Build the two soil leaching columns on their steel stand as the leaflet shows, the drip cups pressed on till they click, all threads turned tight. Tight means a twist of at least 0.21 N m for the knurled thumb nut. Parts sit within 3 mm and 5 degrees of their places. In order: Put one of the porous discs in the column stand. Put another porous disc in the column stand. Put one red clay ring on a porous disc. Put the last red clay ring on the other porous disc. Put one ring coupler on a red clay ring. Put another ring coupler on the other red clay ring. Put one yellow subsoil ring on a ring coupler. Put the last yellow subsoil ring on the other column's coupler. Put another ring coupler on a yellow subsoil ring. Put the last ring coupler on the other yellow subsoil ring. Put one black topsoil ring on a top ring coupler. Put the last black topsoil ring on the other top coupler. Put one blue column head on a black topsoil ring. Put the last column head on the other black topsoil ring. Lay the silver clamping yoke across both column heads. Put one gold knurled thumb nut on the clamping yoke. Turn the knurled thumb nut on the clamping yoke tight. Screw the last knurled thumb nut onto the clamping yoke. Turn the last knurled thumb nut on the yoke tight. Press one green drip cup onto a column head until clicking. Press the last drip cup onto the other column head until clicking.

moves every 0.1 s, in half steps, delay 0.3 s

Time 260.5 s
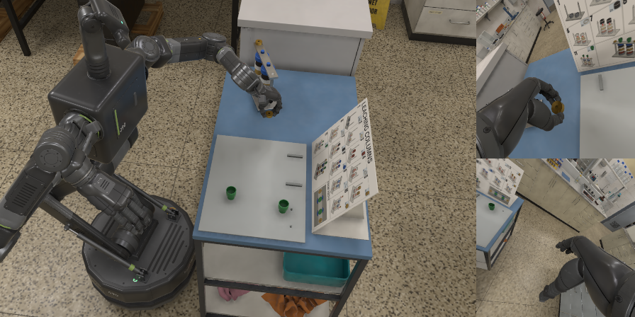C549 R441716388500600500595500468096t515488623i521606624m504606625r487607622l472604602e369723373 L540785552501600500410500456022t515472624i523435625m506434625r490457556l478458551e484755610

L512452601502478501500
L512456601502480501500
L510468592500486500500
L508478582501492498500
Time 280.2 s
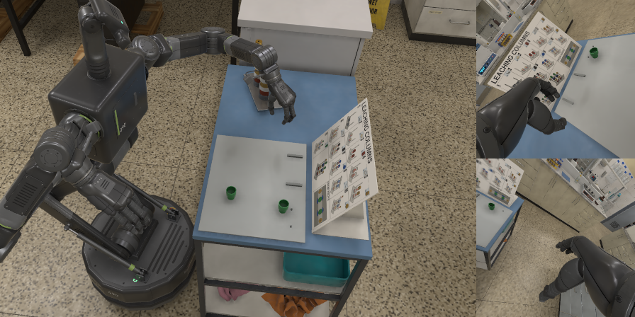C549 R441716388500600500595500468096t515488623i521606624m504606625r487607622l472604602e369723373 L547777532500600500425500566046t515484624i524423626m506423626r490460566l478461560e485750612

L506536387500470500500
L507536385499472497500
L504536386499474497500
L503538388500478500500
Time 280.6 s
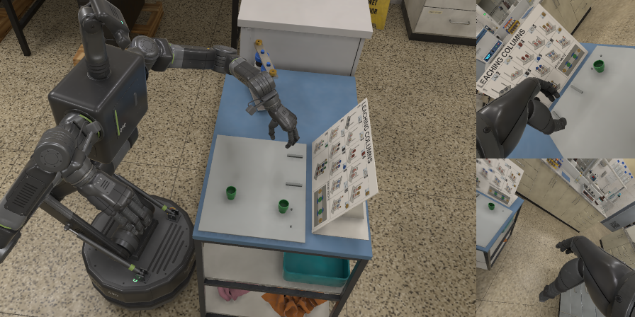C549 R441716388500600500595500468096t515488623i521606624m504606625r487607622l472604602e369723373 L548784509499600500413499549046t515484624i524423626m506423626r490460566l478461560e495758593

L505540389500480500500e511510385
L505542393500484500500
L503542403499490497500
L503544418
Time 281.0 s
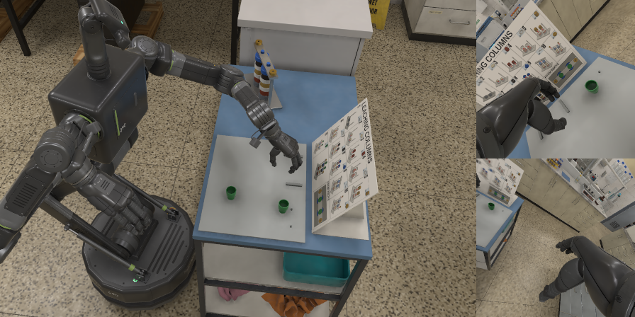C549 R441716388500600500595500468096t515488623i521606624m504606625r487607622l472604602e369723373 L549792485499600500406499534046t515484624i524423626m506423626r490460566l478461560e500763569

L504540441
L502536466500500500500
L500526485
L500512496
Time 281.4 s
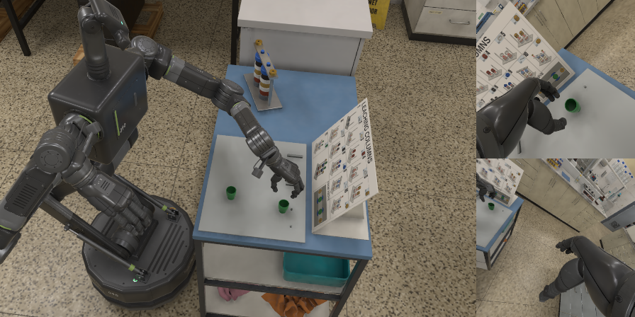C549 R441716388500600500595500468096t515488623i521606624m504606625r487607622l472604602e369723373 L550800466500600500404500528046t515484624i524423626m506423626r490460566l478461560e500764549

hold
hold
hold
hold
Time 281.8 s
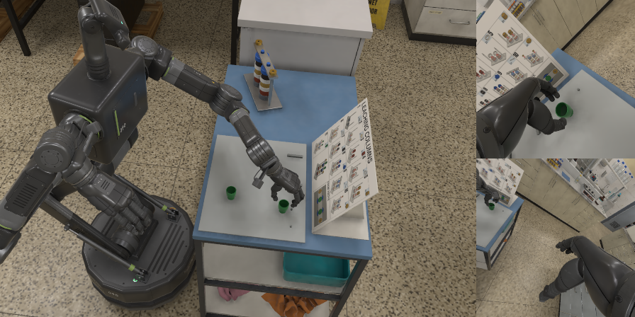C549 R441716388500600500595500468096t515488623i521606624m504606625r487607622l472604602e369723373 L551805463500600500404500528046t515484624i524423626m506423626r490460566l478461560e499766543

L500498504
hold
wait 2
L498514504
L498528504t500497500i500503500m500503500
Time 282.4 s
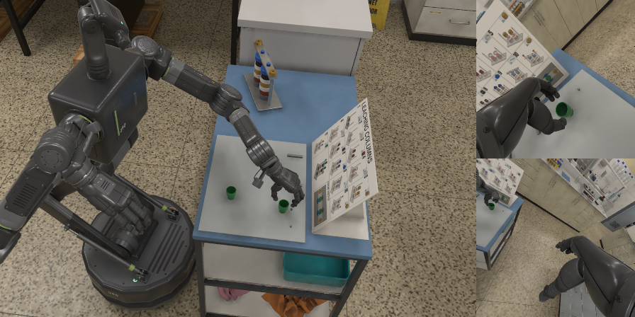C549 R441716388500600500595500468096t515488623i521606624m504606625r487607622l472604602e369723373 L551805463500600500404500528046t515484624i524423626m506423626r490460566l478461560e499766544

L498532504t500496500i500502500m500503499
L499522502t500491499i500504499m500505498r500499498l501499498
L499512502t500499500i500501500m500501500r500499500l501500500
Lr500500501
Ll500500501
